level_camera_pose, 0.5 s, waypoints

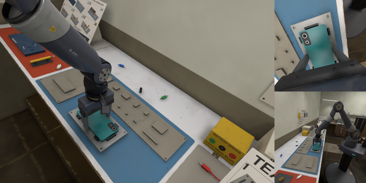R -79 497 394, 0 100 0, -71 0 -70, 83. Base. Camera 522, 9 65 75, 99 -14 0
R480624348500600500429500430083 B500500500

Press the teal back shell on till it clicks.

R480622349500600500428500430083 B500499500
